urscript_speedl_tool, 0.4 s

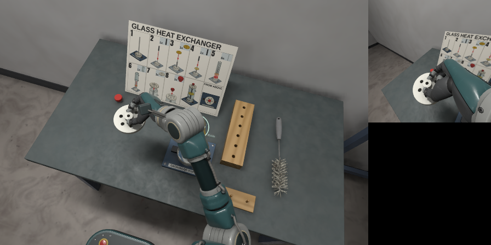R -133 646 351, -70 71 -6, -9 0 100, 10, tips 15 29 124, 16 64 125, 7 45 63, -10 43 56, -22 42 51. Base. Camera 918, 4 89 46, 100 -4 0

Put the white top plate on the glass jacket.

speedl(in_tool([-0.047, -0.043, -0.219, 0.01, 0.00, 0.00]), a=5)
rq_move(255)
set_thumb([0.000, 0.000, 0.000])
set_index([0.000, 0.000, 0.000])
set_middle([0.000, 0.000, 0.000])
set_ring([0.000, 0.000, 0.000])
set_little([0.000, 0.000, 0.000])
set_base([0.000, 0.000, 0.000])
